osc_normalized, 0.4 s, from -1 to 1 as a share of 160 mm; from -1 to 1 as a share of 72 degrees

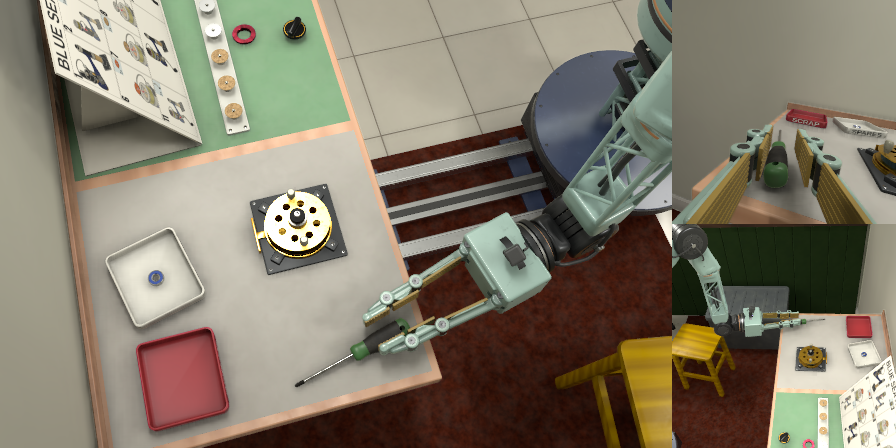R 882 489 47, 97 22 -10, 22 -98 0, 36. Camera 1052 715 1050, -13 -37 -92, -96 27 3

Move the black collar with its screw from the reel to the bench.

[0.126, -0.378, 0.289, -0.032, 0.138, -0.057, 0.59]
